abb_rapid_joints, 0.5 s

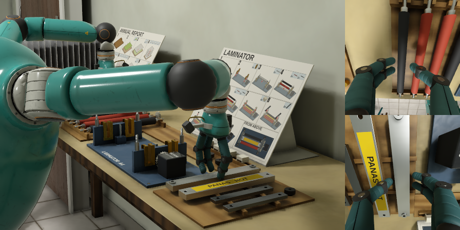R joints 104 88 -74 116 97 -83 -37, 467 -284 843, 0 0 -100, 0 100 0, 41, tips 0 -30 146, 12 29 147, -12 28 146. L joints 102 98 -72 101 -79 86 -62, 490 411 873, 0 0 -100, -1 -100 0, 30, tips 0 24 145, 12 -23 146, -12 -23 146. Torso joints 362. Base. Camera -274 -1378 1308, 48 84 -24, 87 -50 0
T_ROB_R: MoveAbsJ [104.4,87.7,-73.8,116.4,96.9,-83.0,-36.7], vmax, fine, tool0;
T_ROB_R: g_MoveTo 41.1;
T_ROB_R: Set_thumb [0.0,-29.7,145.8];
T_ROB_R: Set_index [11.5,28.6,146.7];
T_ROB_R: Set_middle [-11.5,28.4,146.3];
T_ROB_L: MoveAbsJ [101.7,97.5,-71.7,101.3,-78.5,86.1,-62.0], vmax, fine, tool0;
T_ROB_L: g_MoveTo 30.2;
T_ROB_L: Set_thumb [0.0,24.2,145.5];
T_ROB_L: Set_index [11.5,-23.1,146.1];
T_ROB_L: Set_middle [-11.5,-23.1,146.4];
Set_torso [361.8];
Set_base [0.0,0.0,0.0];

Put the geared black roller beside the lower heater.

T_ROB_R: MoveAbsJ [103.6,87.4,-74.0,116.4,96.1,-82.1,-36.4], vmax, fine, tool0;
T_ROB_R: Set_thumb [0.0,-29.9,145.8];
T_ROB_R: Set_index [11.5,28.8,146.6];
T_ROB_R: Set_middle [-11.5,28.6,146.2];
T_ROB_L: g_MoveTo 29.9;
T_ROB_L: Set_thumb [0.0,24.3,145.4];
T_ROB_L: Set_index [11.5,-23.2,146.0];
T_ROB_L: Set_middle [-11.5,-23.5,146.3];
Set_base [0.0,0.2,0.0];
